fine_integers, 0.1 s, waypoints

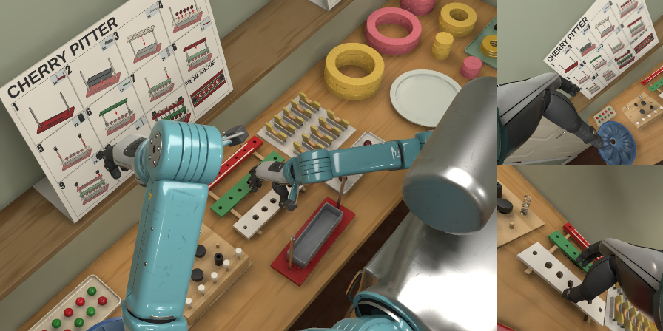R 475 -90 61, 1 0 -100, 100 2 1, 62, tips 16 8 125, 24 85 126, 6 86 126. L 389 299 617, 0 0 -100, -100 0 0, 96, tips 15 12 123, 21 -106 124, 4 -106 125. Base. Camera -44 588 1383, 38 -44 -82, -76 -65 0
47478,-8998,6093,21978,22372,116,6215,1554,826,12470,2418,8506,12551,635,8577,12554,38945,29869,61704,22196,-22211,0,9600,1513,1197,12310,2120,-10567,12424,410,-10620,12530,0,0,0

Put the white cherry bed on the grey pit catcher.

47136,-10003,5158,22559,21853,6,6222,1560,776,12471,2420,8484,12551,632,8596,12557,38919,29902,61680,22213,-22207,-6,9600,1513,1197,12310,2120,-10567,12424,410,-10620,12530,-9,7,1
